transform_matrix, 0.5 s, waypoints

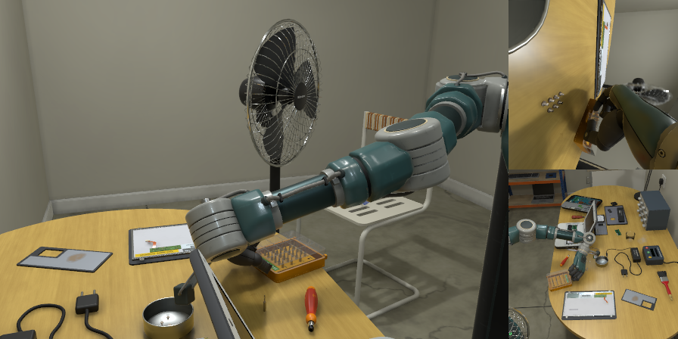R 454 -436 20, -67 38 -64, -49 -87 1, 9, tips 18 30 106, 18 64 107, 7 44 74, -10 41 66, -22 39 60. Camera 1108 -102 413, -85 -45 -29, -47 88 0
matrix: 0.552 -0.493 -0.673 0.454 -0.318 -0.870 0.377 -0.436 -0.771 0.005 -0.637 0.020; gripper: 0.009; thumb: 0.018 0.030 0.106; index: 0.018 0.064 0.107; middle: 0.007 0.044 0.074; ring: -0.010 0.041 0.066; little: -0.022 0.039 0.060

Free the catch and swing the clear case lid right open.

matrix: 0.550 -0.498 -0.670 0.449 -0.321 -0.867 0.382 -0.434 -0.771 0.005 -0.636 0.018; gripper: 0.004; thumb: 0.018 0.035 0.106; index: 0.018 0.060 0.107
